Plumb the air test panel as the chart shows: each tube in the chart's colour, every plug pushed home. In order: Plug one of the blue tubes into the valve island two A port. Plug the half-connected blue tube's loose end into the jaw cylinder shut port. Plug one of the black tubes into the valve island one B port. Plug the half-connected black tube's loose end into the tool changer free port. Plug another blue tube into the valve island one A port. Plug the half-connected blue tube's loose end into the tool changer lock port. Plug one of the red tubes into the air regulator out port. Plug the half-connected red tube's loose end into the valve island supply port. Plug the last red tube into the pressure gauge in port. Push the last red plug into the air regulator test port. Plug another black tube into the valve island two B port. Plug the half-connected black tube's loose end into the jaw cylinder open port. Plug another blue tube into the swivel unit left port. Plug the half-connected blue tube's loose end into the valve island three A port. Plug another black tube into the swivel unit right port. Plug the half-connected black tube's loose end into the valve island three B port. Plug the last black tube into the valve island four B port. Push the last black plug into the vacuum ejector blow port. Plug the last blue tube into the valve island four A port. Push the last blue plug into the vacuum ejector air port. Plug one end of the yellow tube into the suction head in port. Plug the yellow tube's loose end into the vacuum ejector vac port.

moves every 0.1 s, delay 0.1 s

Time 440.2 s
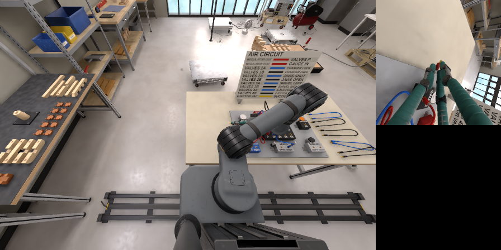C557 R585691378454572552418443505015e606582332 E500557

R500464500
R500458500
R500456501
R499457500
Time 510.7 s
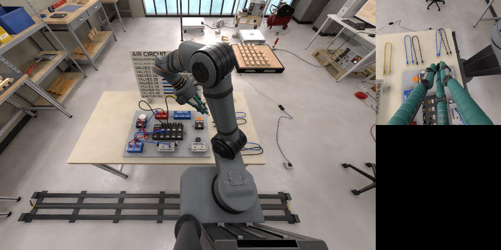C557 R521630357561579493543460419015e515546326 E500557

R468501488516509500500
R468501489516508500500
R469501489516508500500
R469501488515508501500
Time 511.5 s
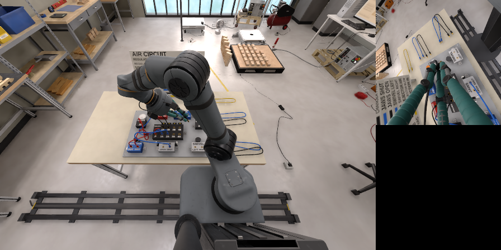C557 R494631346558580515520504402015e500547315 E500557

R473500490511506514500
R473500489511506514500
R472500489511506513500
R472500490511506513500
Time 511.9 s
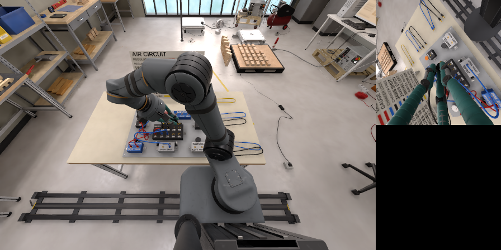C557 R482631342544586524508523403015e502545309 E500557

R472501490511506514500
R473501490511505514500
R473500490511505513500
R473501490511506513500e498503491
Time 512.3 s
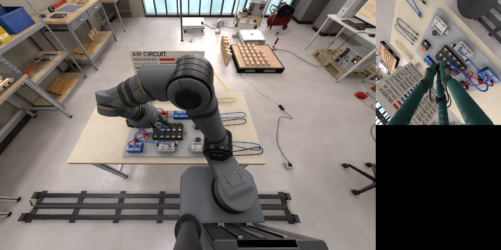C557 R470631337529589536493540408015e502544304 E500557

R476507491509505512500
R481514493507504510500
R487523496505503507500
R491531497503501504500
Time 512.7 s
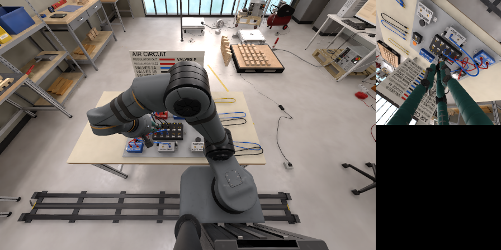C557 R459634333517586547479550416015e500545300 E500557

R496538499501500502500
R499541500
R501543500
R501544500
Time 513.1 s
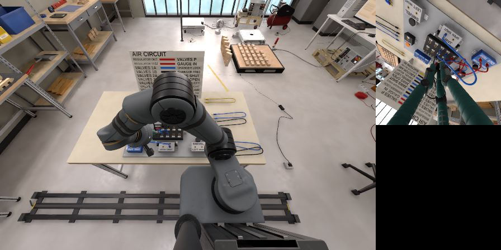C557 R457650333515585550476552418015e492550299 E500557

R500543500
R500542500500500501500
R500539500
R500536500
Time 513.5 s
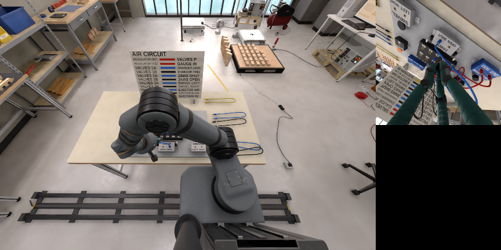C557 R457669333515585550476552418015e482560299 E500557

R500530500
R500524500
R501516500
R501510500
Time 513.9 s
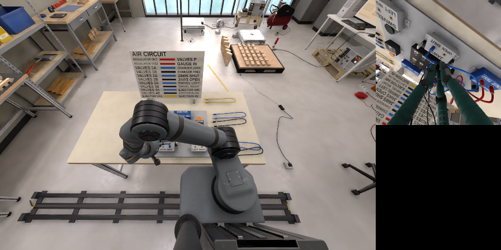C557 R457683333515585550476552418015e476569298 E500557

hold
hold
R501500501
hold
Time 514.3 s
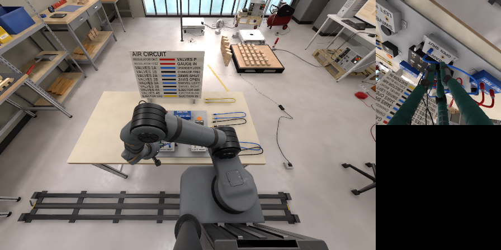C557 R457685333514586550476552418015e475571298 E500557

hold
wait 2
R501503500
R501507500500500499500
R500510500
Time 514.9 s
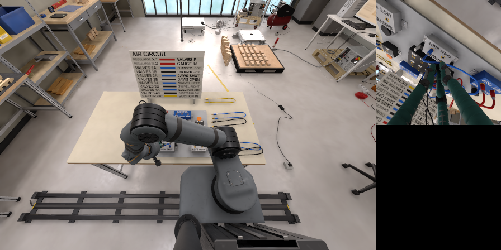C557 R457686333515585550476552418015e475571299 E500557

R500512501500501499500
R500510502
R500508503500500499500
R500507502
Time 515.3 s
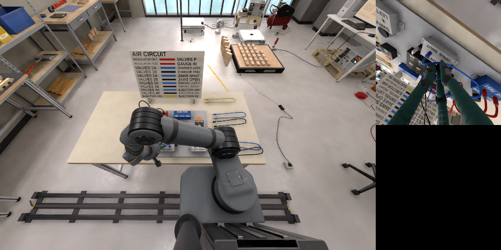C557 R457691333517585550476552418015e472575299 E500557

R499507501
R500505501
R501504500
hold
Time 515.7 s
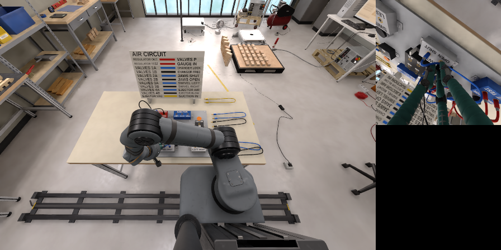C557 R457693334517585550476553418015e471577299 E500557

hold
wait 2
R501503500499500500500
R501504500496500501500
R501504500493500502500
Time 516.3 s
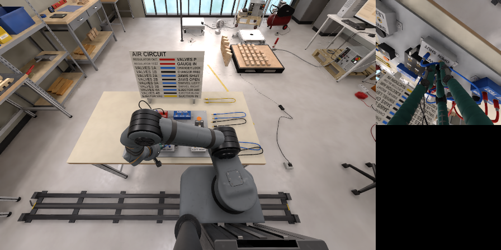C557 R457693334517585550476552418015e471577299 E500557

R501503500489501503500
R501501500487501504500
R500501500490500503500
R500502499495500502500
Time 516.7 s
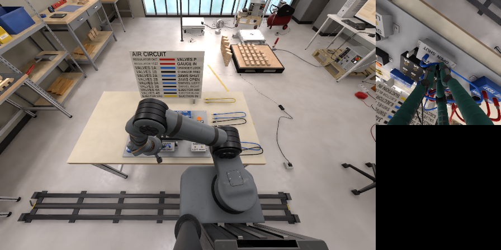C557 R457693334513592536474538412015e475574305 E500557

R500504499499500500500
R500506499502500499500
R501509499
R501510499
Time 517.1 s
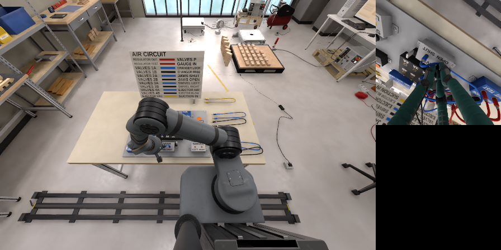C557 R457694334513592537474539412015e475573306 E500557

R502510500
R502509500499500499500
R502507500
hold
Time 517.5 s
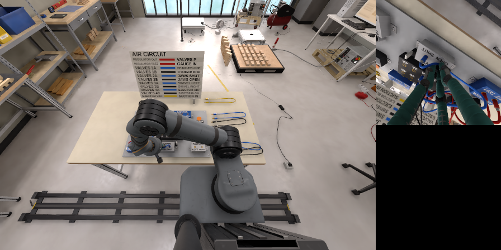C557 R457695334513592538474540412015e474575306 E500557

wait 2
R501504500
R501502500499500500510
R501501500499500500509
hold
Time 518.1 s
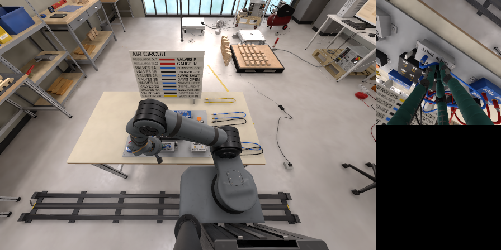C557 R457695334513592537474539412017e475575305 E500557

hold
hold
R499500500
R499497498
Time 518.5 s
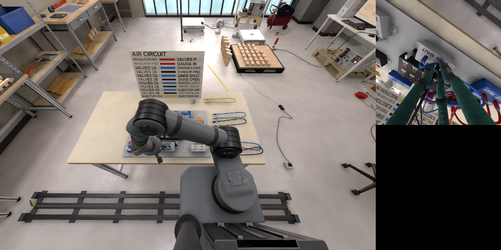C557 R457695334513592537474539412023e475575306 E500557

R498491495
R498486493
R497478491
R497471490
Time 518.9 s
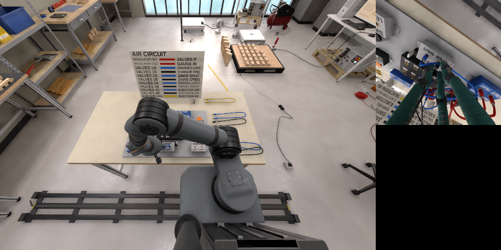C557 R457690331513592537474539412024e476572304 E500557

R498465492
R499461495
R500459498
R500457500
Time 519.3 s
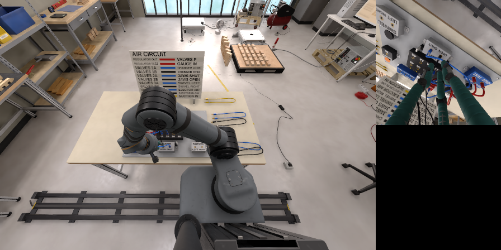C557 R456672328512592537474538411025e484558302 E500557

R500455501
R500456500
R500456500
R500456500
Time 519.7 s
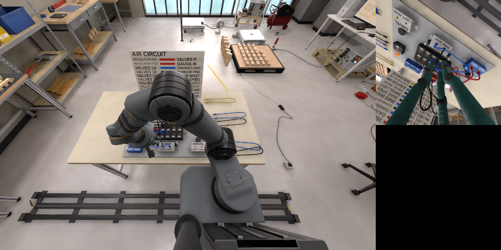C557 R456655328512592536474538411025e492551302 E500557

R502457501
R504460502500502500500
R510468503499504502500
R517477503498506505500
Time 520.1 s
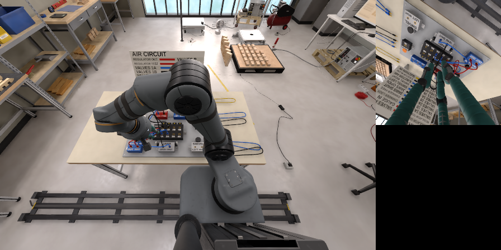C557 R458636329511593535471537412025e504543302 E500557

R527489504497508508500
R535498506496511510500
R540503506495512511500
R541505506494512512500
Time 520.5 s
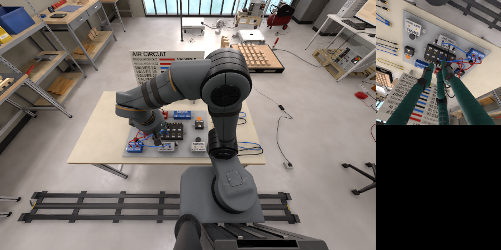C557 R472633331502596529454526415025e525539304 E500557

R541505506494513512500
R541505506494513512500
R541506505494512512500
R541506505494512512500e554500490
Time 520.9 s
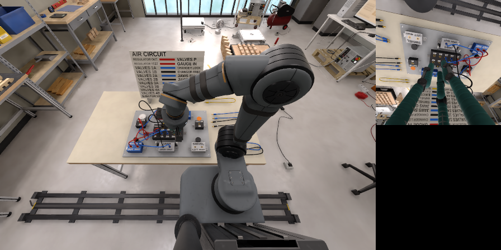C557 R488636333490597522437511423025e543538303 E500557

R541506506495513512500e549500486
R543506505494513513500e544500479
R541506505494512513500e538500475
R541506505494512512500e529500475
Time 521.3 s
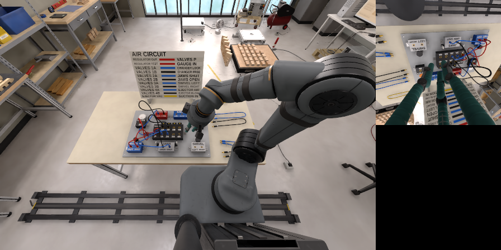C557 R505638336475595517423491436025e565539297 E500557

R542506505494512512500
R542507506494513513500
R541507507495513513500
R541506506495512512500e512503494
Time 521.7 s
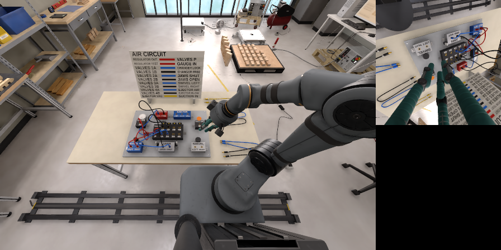C557 R524641338460590515416471453025e575538287 E500557

R541506505495512512500e515507500
R544507504495513513500e517509504
R544506505495513514500
R541507507495512513500
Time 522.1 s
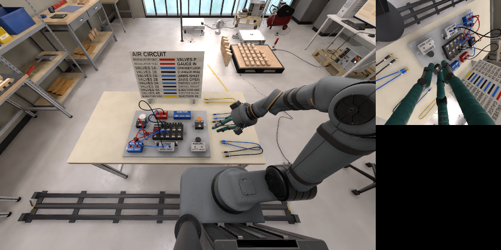C557 R542644341447583517417452472025e581541287 E500557

R541508508495512512500
R542507505495513512500
R543507504495513512500
R542508505495512512500
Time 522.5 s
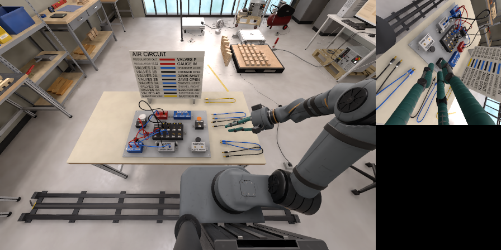C557 R560647343435573522425435492025e593546292 E500557

R541508506494512512500
R541508505494513512500
R541509504495513511500
R537512504496511510500
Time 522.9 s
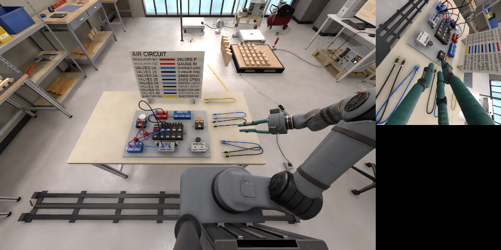C557 R579650345427561529439422511025e610555297 E500557

R529519504496509509500
R522528504497507506500e529527512
R513537503498504503500e524529515
R505543501499502501500
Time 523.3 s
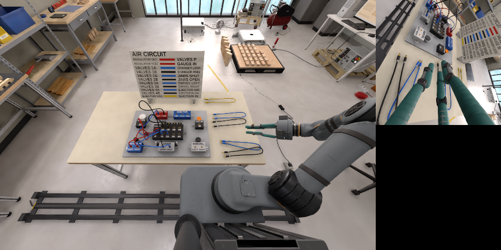C557 R591662347423553535451415522025e627571302 E500557

R501547500
R500547500
R499545500
R500541500
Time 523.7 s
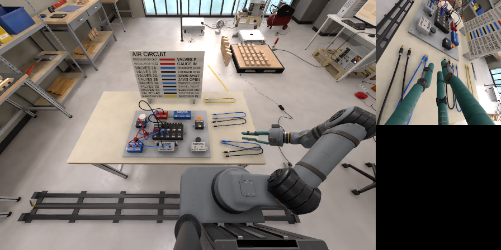C557 R591680347423553535452415522025e633584307 E500557

R500533500
R500526500
R500518500
R500510500
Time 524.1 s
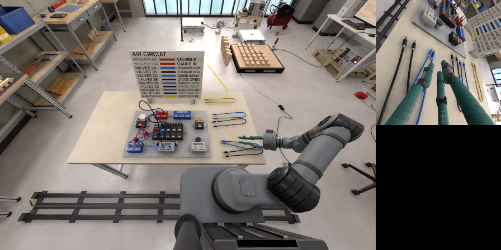C557 R591694347423553535452415522025e636597310 E500557

R501504500
hold
hold
hold
R499502498500498500500
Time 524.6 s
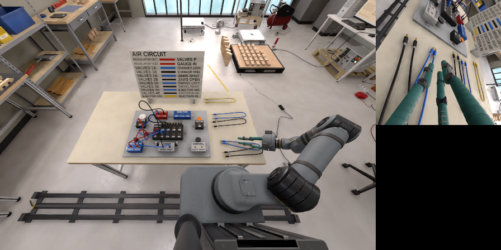C557 R591696347424554536451416523025e636599310 E500557

R499505495500496500500
R499509492500493501500
R498513490501490501500
R498515490501490501500
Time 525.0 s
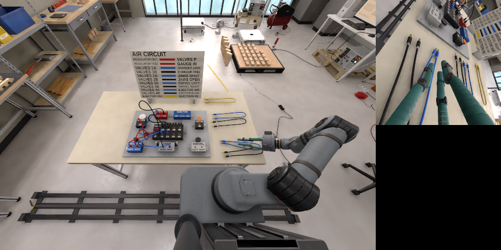C557 R591698345421553531450415520025e637602311 E500557

R498516491500492501500
R499516494500495501500
R499514498500498500500
R497511501
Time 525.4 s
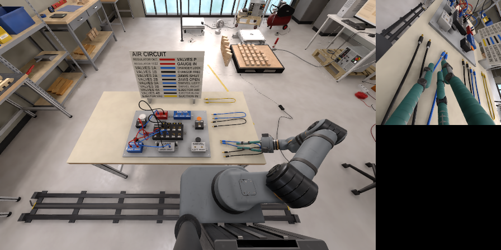C557 R590705341417551521450414512025e638612313 E500557

R494507503
R490504505
R486502505
R484501506
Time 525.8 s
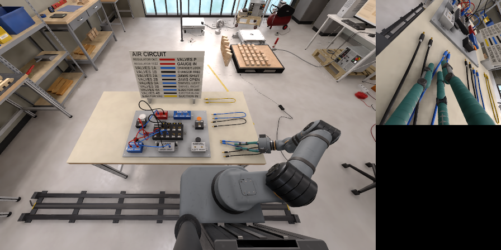C557 R588708342417552521450414513025e636613315 E500557

R482501508
R500501501
hold
hold
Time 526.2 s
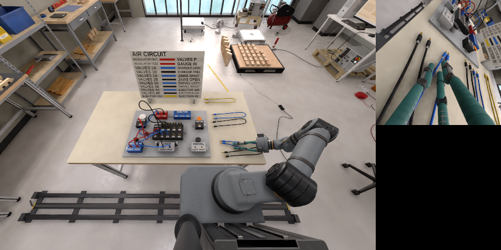C557 R586708343417552521450415513025e635613316 E500557

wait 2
R497499500
R494498501
R489496503
R486494505
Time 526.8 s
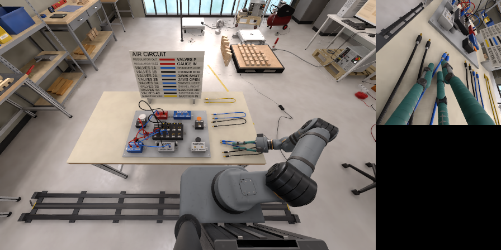C557 R584708343417552521450414513025e635612317 E500557

R483493505
R482492505
R482492505
R482493505
